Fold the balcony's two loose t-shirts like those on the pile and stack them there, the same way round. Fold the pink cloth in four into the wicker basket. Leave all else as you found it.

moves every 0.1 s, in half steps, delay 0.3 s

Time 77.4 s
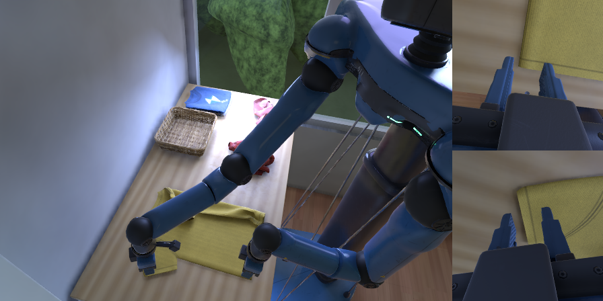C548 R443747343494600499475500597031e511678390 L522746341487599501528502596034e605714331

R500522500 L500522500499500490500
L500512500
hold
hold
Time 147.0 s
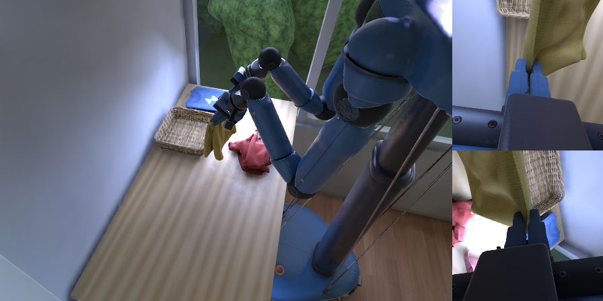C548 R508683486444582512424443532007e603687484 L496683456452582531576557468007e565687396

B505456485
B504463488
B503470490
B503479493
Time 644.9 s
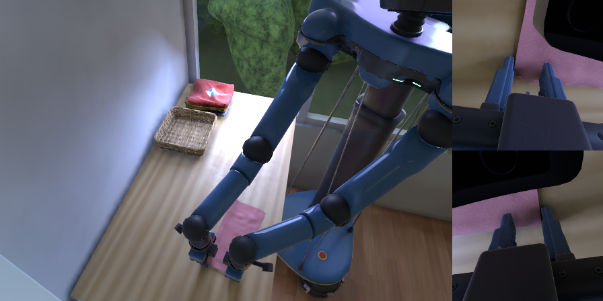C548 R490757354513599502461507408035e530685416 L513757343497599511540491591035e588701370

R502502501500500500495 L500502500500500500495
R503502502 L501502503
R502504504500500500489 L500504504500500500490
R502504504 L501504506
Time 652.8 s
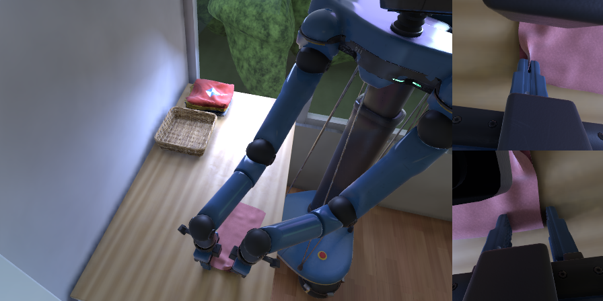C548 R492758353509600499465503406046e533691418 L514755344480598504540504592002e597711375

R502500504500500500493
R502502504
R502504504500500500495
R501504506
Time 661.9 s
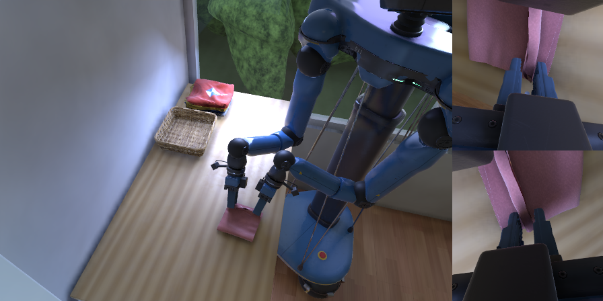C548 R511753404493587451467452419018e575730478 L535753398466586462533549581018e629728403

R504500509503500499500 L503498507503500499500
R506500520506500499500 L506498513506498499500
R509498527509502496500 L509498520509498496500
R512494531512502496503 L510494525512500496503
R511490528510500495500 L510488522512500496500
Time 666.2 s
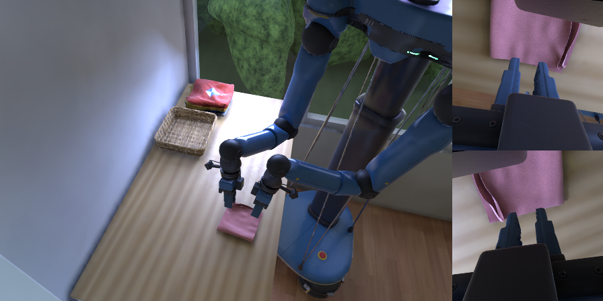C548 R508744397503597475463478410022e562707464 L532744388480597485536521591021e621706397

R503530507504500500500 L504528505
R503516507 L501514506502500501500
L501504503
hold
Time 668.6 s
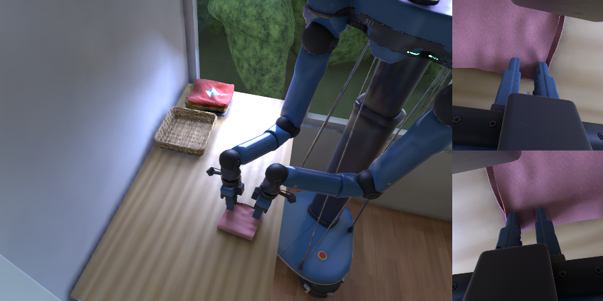C548 R511756405506598483463486408022e566709469 L535756396482598492537514592021e625707399

R498500499509500496500 L498502499509500496500
R498502496516500493500 L499502497516500493500
R499504497520500491500 L499502494520500491500
R499502497518500494500 L498502496518500494500
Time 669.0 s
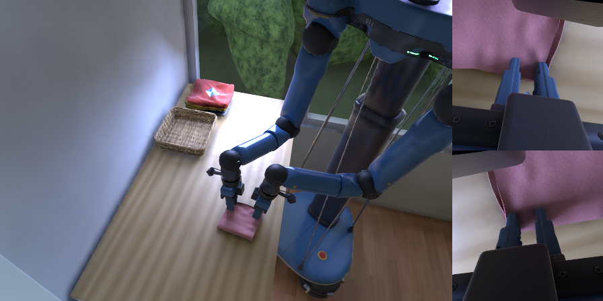C548 R511756405508599486463490408022e565708467 L535756396483599496537510592021e624706398

R499500497512500496500 L499502497512500496500
R500500500507500497500 L500500500507502497500
hold
hold
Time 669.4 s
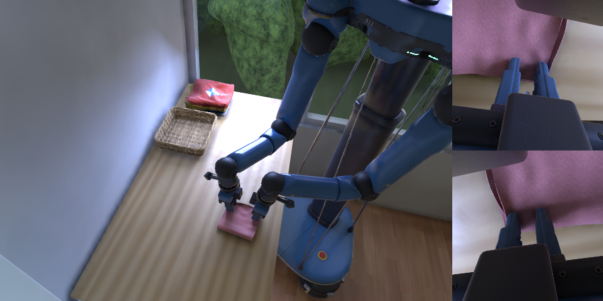C548 R511756404513599498462503407022e560707462 L535757395489599508537497593021e621705396

hold
hold
hold
R501500498 L500502500
R501502498
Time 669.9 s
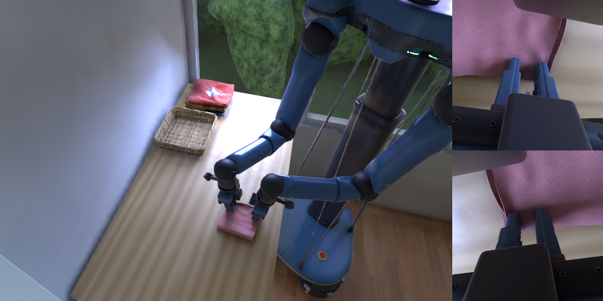C548 R511757405513599499462504407022e560706461 L534757396489599509538496592021e620705396

L500502500
L500502500
R499500502500500500505 L500502500500500500505
R501500503 L501500503
R502500504500500500509 L501500506500500500510
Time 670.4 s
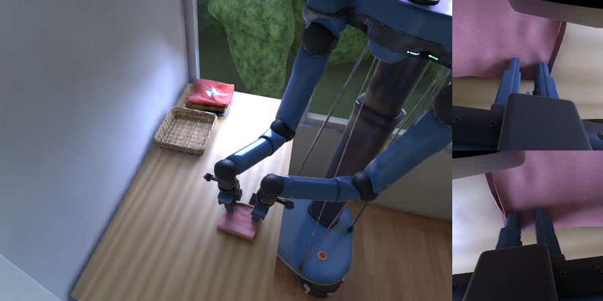C548 R511757404513599499462504407022e560706461 L534757396489599509538496592021e620705396

R504500505 L501502506
R503500507500500500505 L502502504500500500513
R501500506 L502502504
R502502504500500500505 L502502504500500500505
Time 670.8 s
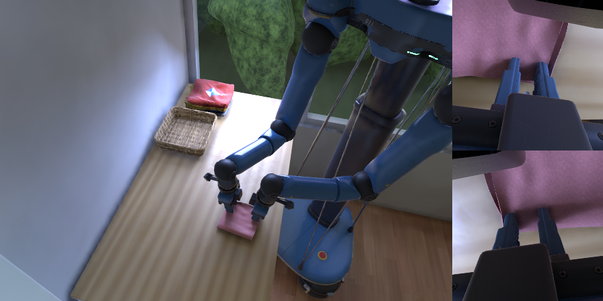C548 R511757405513599499462504407031e560707462 L535757396489599509538496592030e621705396

R502502504 L504502505
R502502504500500500505 L504502505502500501504
R502504504 L504502505
R502504504 L502502504
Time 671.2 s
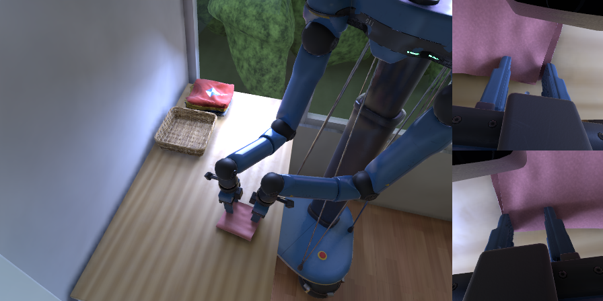C548 R512757406513599499462504407041e561707463 L535757397489599509538496592042e621706397

R502506504
L501504503
R501504503501500498497
R501504503501500498509
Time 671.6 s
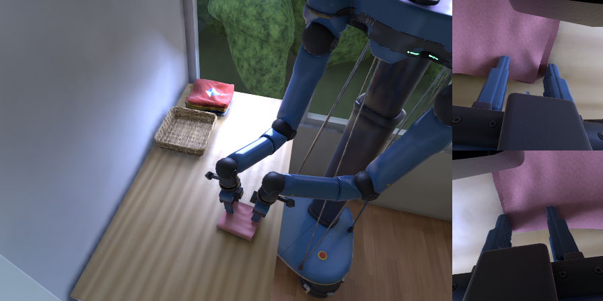C548 R512758407513599499462504407046e561707463 L535757398488599509538496592046e622706397

L502502501501500498500
hold
hold
L500502500
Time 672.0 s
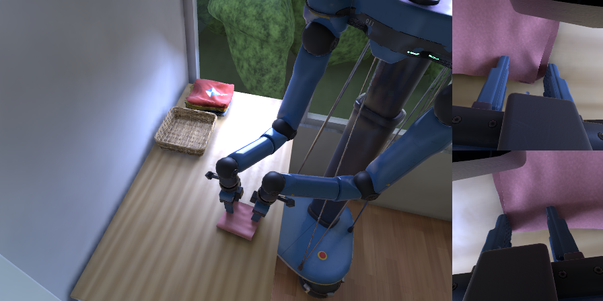C548 R512758407513599498463503407044e561707464 L535757398488599509538496592046e622706397

hold
hold
R502492501500502500500 L500490500497500501500
R500478500496504502500 L500478500494502501500
R495464492493504503500 L496466491492504502500
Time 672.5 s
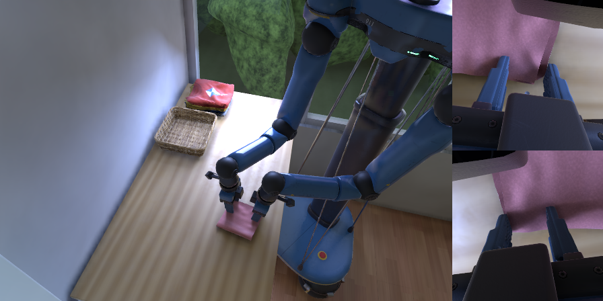C548 R512758407513599498462503407045e562707464 L535757398489599509538496592046e622706397

R493460484491504504500 L492460479489504503500
R486462470490504505500 L484464465489502503500
R480470460491502504500 L478472451489502503500
R480484457497502501500 L478484449494502501500
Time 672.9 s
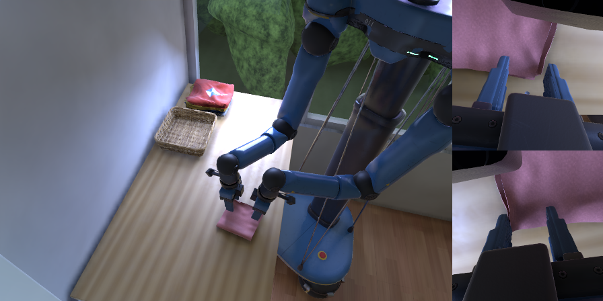C548 R512752406511599494460499408045e562707464 L535752397487599504540501592046e621706397

R481496458503502499500 L480496452503500499500
R481502455507500497500 L479502454507500497500
R479506454508500495500 L481506455508500495500
R482506461507500497500 L483508463507500497500
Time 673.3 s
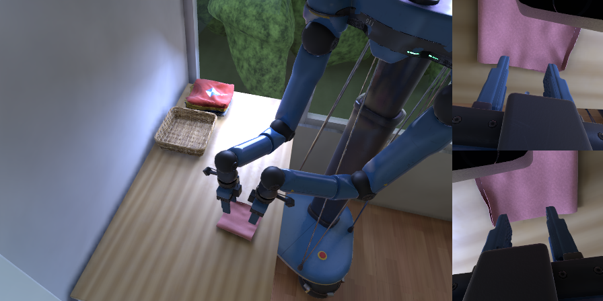C548 R508747399509599490458494409045e558706460 L531747388486599499541507591046e617704395

R488506474 L488508474504500498500
R494504487502500501500 L494504487503500499500
hold
R502498501500500500500
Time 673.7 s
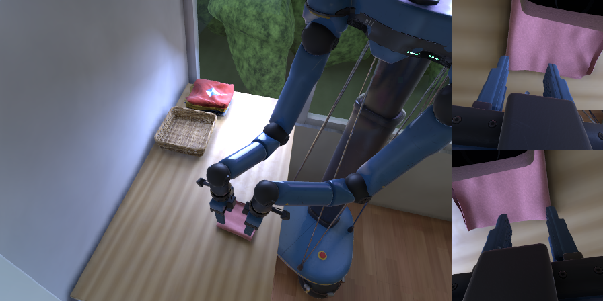C548 R504748388511599495458501409045e550701449 L526748378489599505541500591046e610701390

hold
R500500500
R498506499 L501506498
R498510499503502499500 L501512498503502499500
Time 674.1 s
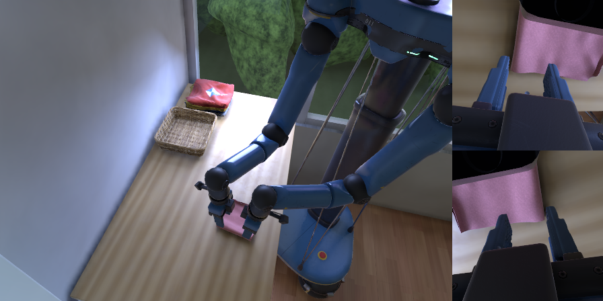C548 R503749387511599496458501409045e550700449 L526749377489599506541499591046e610701390

R498516499504502498500 L501516498504504498500
R500520500504502498500 L499520497504504498500
R500522500 L498524499
R500522500 L500522500503500499500
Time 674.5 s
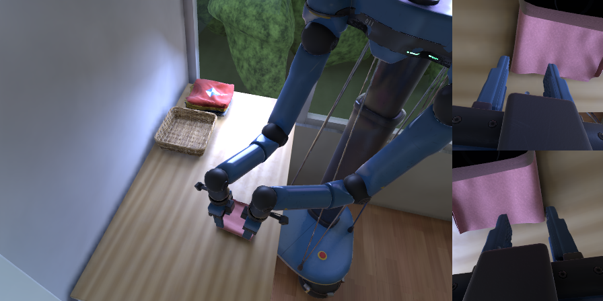C548 R503750387512599497458502409045e549700448 L526750377490599507542498591046e610701389

R502518501 L502518501
R502514501 L500512500
L500506500
hold
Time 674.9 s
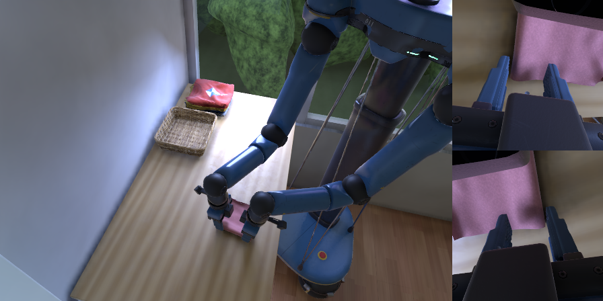C548 R503755387513599498457504410045e549700448 L526755376491599509543496590046e609700389

hold
R500500500
R500502500 L500502500
R500504500 L500504500
R500504500 L499506502
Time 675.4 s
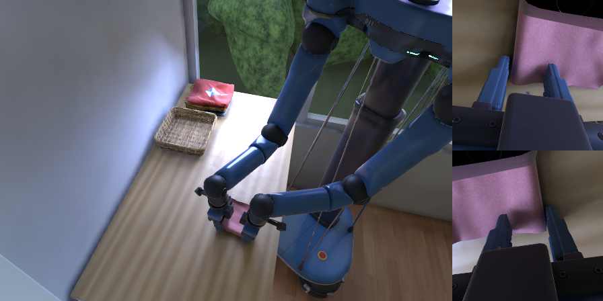C548 R503757387513599498457504410045e549700448 L526757376491599509543496590046e609700389

R500504500 L499506502
R503504499 L500506500
R503506499 L502506501
R500508500501500498500
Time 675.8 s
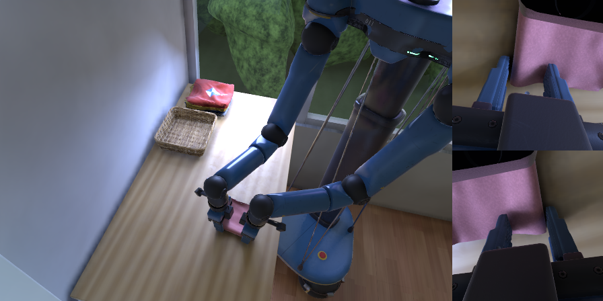C548 R503758387513599498457504410045e549700448 L526758376491599509543496590046e609700389

R500508500501500498495 L500506500500500500495
R501508503 L499506502
R502508504500500500489 L501506503498500499489
R501508506 L502506504
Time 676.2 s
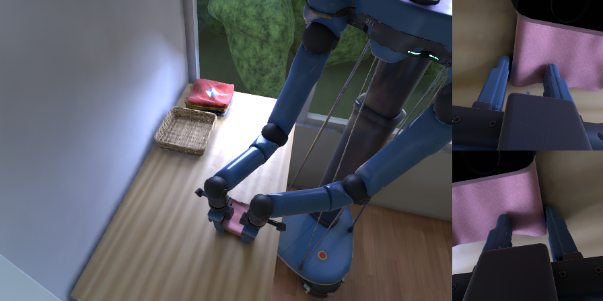C548 R503758387513599498457504410045e549700447 L526758377491599509543496590046e609700389

R501508506501500498493 L502506504499500502490
R501506506 L502506504
R502506504500500500495 L502506504500500500494
R502506504
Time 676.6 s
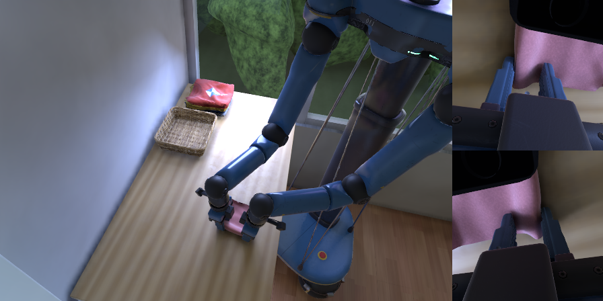C548 R504758388512599498457504410028e550700448 L526758377491599509543496590029e609700389

R502508504500500500494 L502506504500500500494
L504506505
R502508504499500497494 L502506504500500500494
R503508507 L502506504
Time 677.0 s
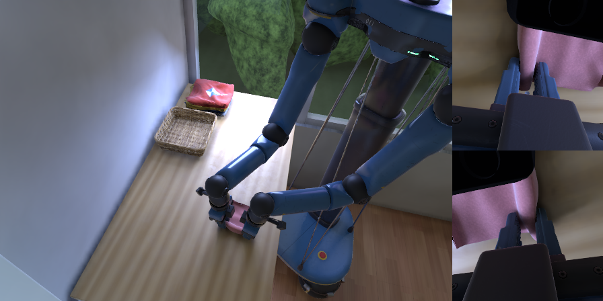C548 R504758388512599499457504410017e550700449 L526758378491599509543496590017e610701390

R503508507500500500496 L502506504500500500496
R503508507 L504508505
R503508507501500498495 L504508505
R503508507501500498495 L504506505
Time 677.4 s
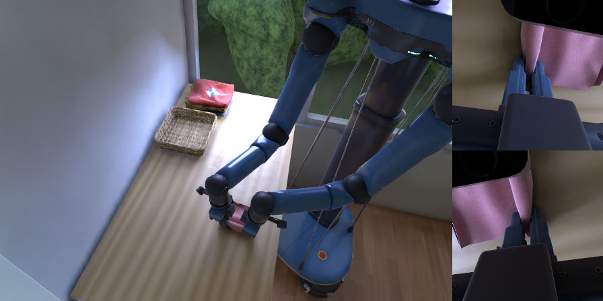C548 R504758389512599498457504410009e551701449 L527758379490599509543496590008e610701390

R503508507 L504506505
R503508507 L502508504
hold
hold
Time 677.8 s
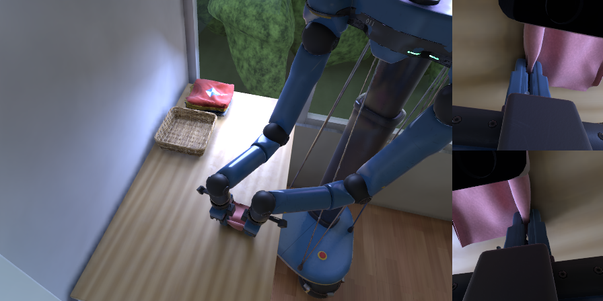C548 R505758390512599498457504410008e551701450 L527758379490599509543497590007e611701390

hold
L503506502
hold
L502506501
hold
R501506503
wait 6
R501496503498500499500 L502498501498500499500
R501486506494500501500 L503486502494500501500
R501470506491500504500 L502472504491500504500
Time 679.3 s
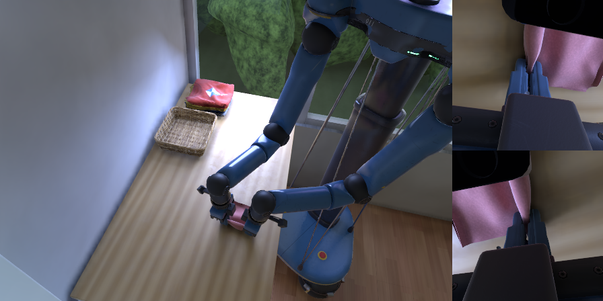C548 R505758390512599498457504410008e551701450 L527758380490599509543496590007e611701390

R505460508488500504500 L503462507488500504500
R505456510487500506500 L505458510487500506500
R508458514486500508500 L507458511484500507500
R507460516484500507500 L508458514484500507500
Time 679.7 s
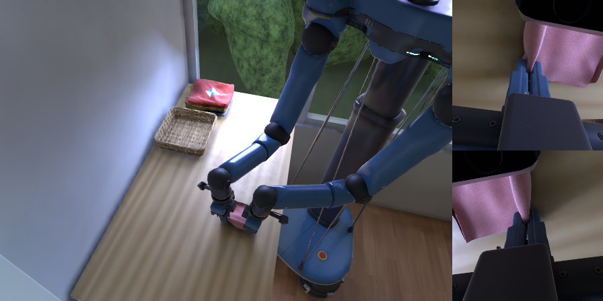C548 R505753391511599493457498410007e553703453 L527753380489599504543502590007e612702392

R507462519485500505500 L509460520487500506500
R509464520487500506500 L510464522487500506500
R511466523487500506500 L513468524485500505500
R512466526487500506500 L514468527486500508500
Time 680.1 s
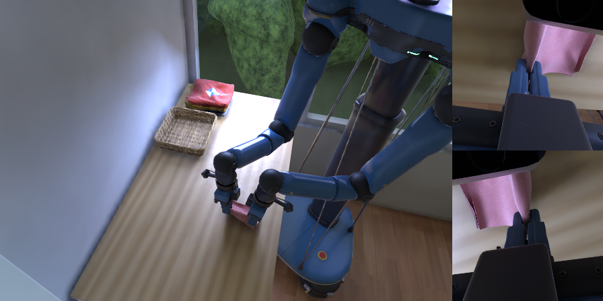C548 R507744394505598482457486411006e558706459 L529744383483598492543514589007e616704395

R514468527487502506500 L512468526486500508500
R513468524487502506500 L511468523487502506500
R510464522487504506500 L507464519487504506500
R509462520487506506500 L506460513487506506500
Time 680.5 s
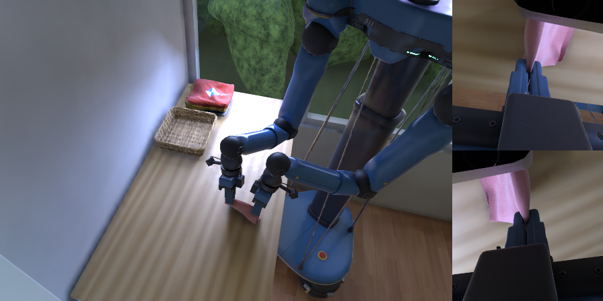C548 R510735400500596471458473413006e565708468 L532736389477596481542527587007e621705399

R510460518487508506500 L505460510487508506500
R508458514486510508500 L505460508487510506500
R505458510486510508500 L502458504487510506500
R504456505486510508500 L500456500486510508500
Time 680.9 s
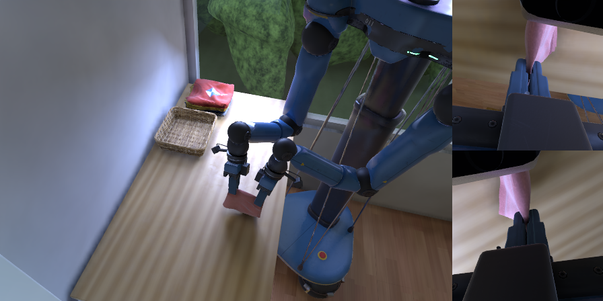C548 R512728404494592462457464418006e569709472 L533728393473592473543537582006e622706401

R503456502488512509500 L498454496485512509500
R502454501487512510500 L495454492485512509500
R500454500485512509500 L494454491487510510500
R500462500489510507500 L495462492490508508500
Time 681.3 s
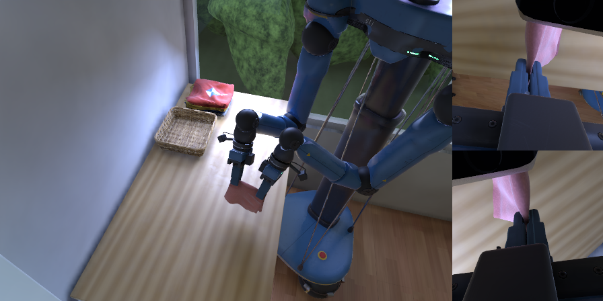C548 R513717406484587453452451427006e574710477 L534717393464587466548549573006e623706402

R500472500492506505500 L497472493492508505500
R499486497496502502500 L496484495
L499496497497500501500
hold
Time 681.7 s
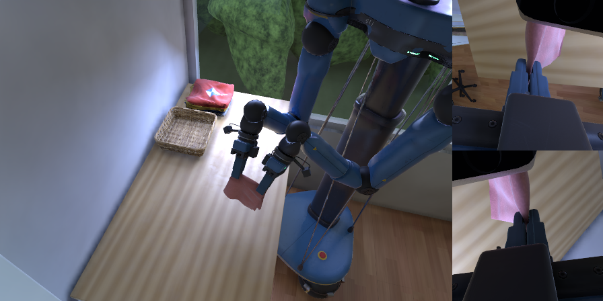C548 R513709406475581447450442435006e576710478 L533709391456581462549557565006e623706402

hold
hold
hold
hold
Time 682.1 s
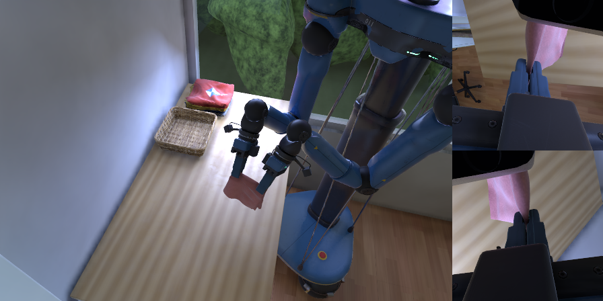C548 R513708406475581446451442435006e576710478 L532708391456581461549558565006e623706403

hold
hold
hold
hold
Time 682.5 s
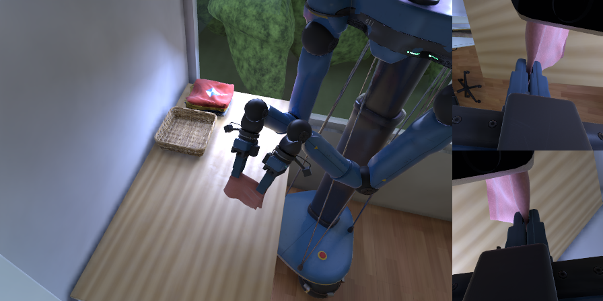C548 R513708406475581446451442435006e576710478 L533708391456581461549558565006e623706403

B500500498
B500500492
B500500483
B500499473
B501499464
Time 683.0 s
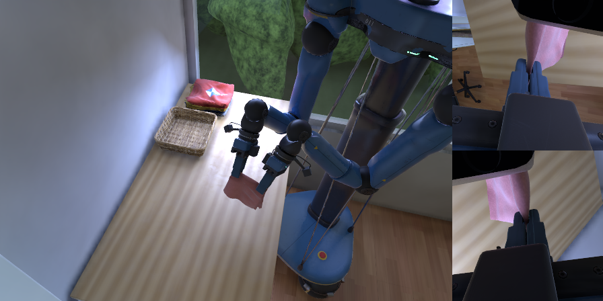C548 R513708407475581447450442436006e576710479 L532708391456581461550558564006e623706403

B501499456
B500499448
B500499441
B501499434
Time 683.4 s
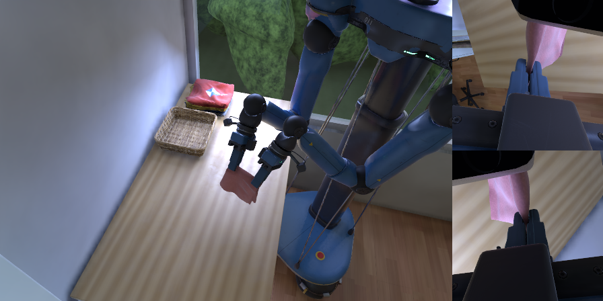C548 R509708415471581449446442440006e578710482 L528708399453581464554558560006e619706403

B501499429
B501499426
B501499424
B501498421
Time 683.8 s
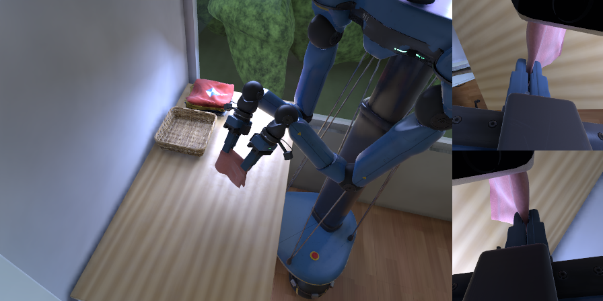C548 R504708437462581455436442450006e584710491 L519708418447581473564558550006e610706406

B500498420
B500498422
B501499424
L500498500 B501499426
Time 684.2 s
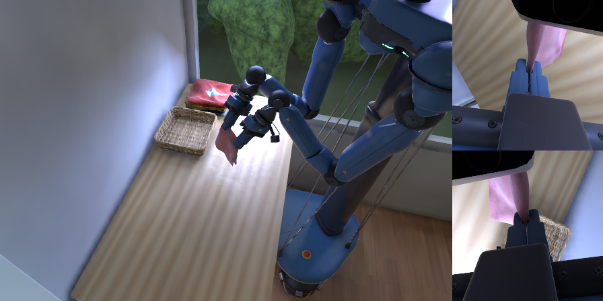C548 R504708471452581466425442469006e597710502 L513708448442581488575558531006e597706413

B501499431
B501499437
B500499443
B500499449
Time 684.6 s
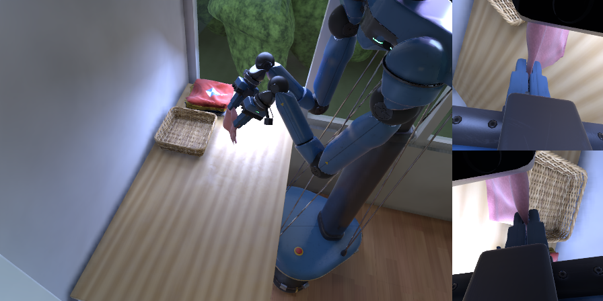C548 R510708496446581477420442485006e605710507 L515708472441581500580558515006e590706419

B501499457
B501499467
B500499476
B500500485
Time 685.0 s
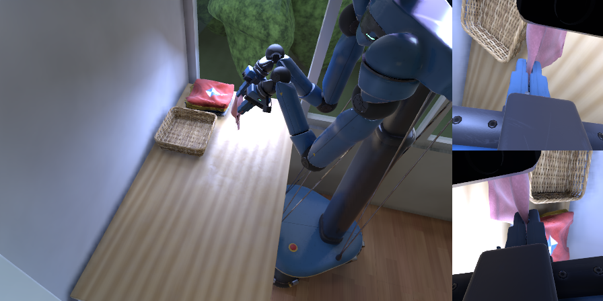C548 R521708518442581488419442501006e617710511 L520708494442581512581558499006e583706428

hold
hold
hold
hold
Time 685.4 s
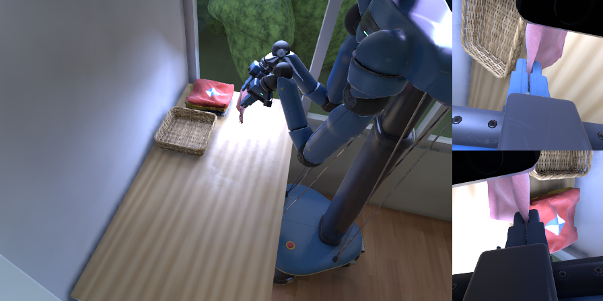C548 R525708525441581491419442506006e620710511 L523708500443581515581558494006e582706431

hold
hold
hold
hold
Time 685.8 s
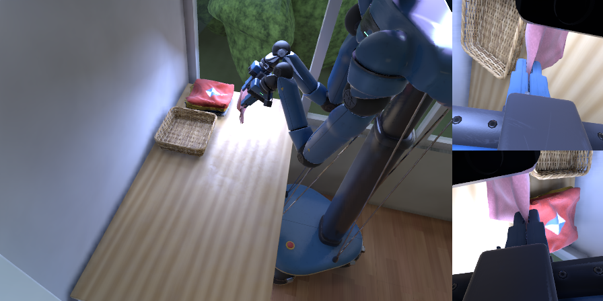C548 R525708525442581492419442506006e620710511 L523708500443581516581558494006e582706430

hold
hold
hold
hold
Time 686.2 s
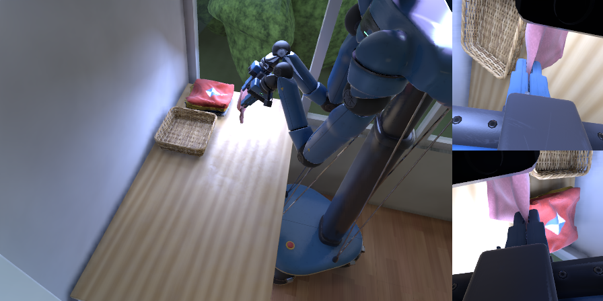C548 R525708525441581492419442506006e620710511 L523708500443581516581558494006e582706430

R491498495 L489498495
R478496489500502500500 L477496491500502500500
R464494485501504498500 L464496485501504498500
R457494483499504497500 L455494482499504497500
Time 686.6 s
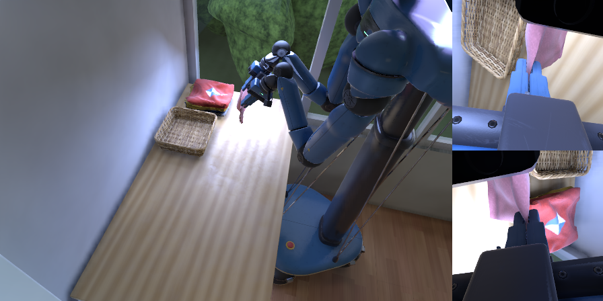C548 R525708525442581492419442506006e620710511 L522708500443581516581558494006e582706430

R453494481499504497500 L450494481499504497500
R452494482499504497500 L449496483501504498500
R454494483499504497500 L449496483501504498500
R456496484501504498500 L451494484499504497500
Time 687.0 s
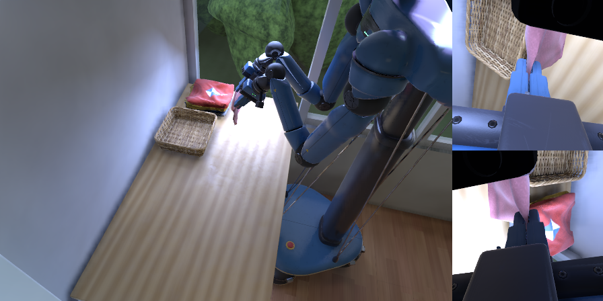C548 R515707521443582493418443509006e610709513 L513707496445582517582557491006e578706430

R456496484501504498500 L450496486499504497500
R453496485498504499500 L450498486501504498500
R452498487499504497500 L449498487501504498500
R453500488501504498500 L449498487499504497500
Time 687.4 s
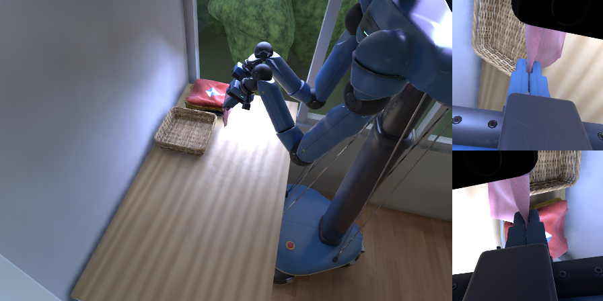C548 R505706517444583495417445511006e600707513 L501706493447583519583555489006e573704431

R453500485501504498500 L449500487499504497500
R453498485499504497500 L449500487499504497500
R453500485499504497500 L447500486499504497500
R452500487499504497500 L447500486499504497500
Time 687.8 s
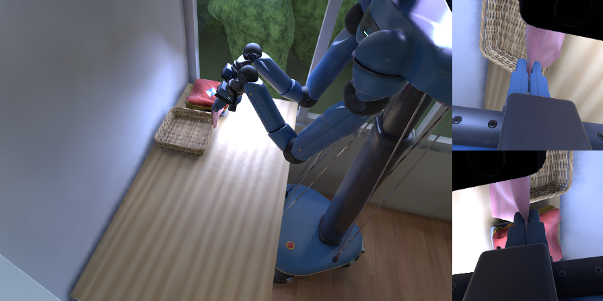C548 R495707515445584497417446513006e592705513 L491706491449584521583554486006e568703432

R451500489499504497500 L447500486499504497500
R451500489499504497500 L448502489499504497500
R453502492499504497500 L448502494499504497500
R453502497499504497500 L448500496499504497500
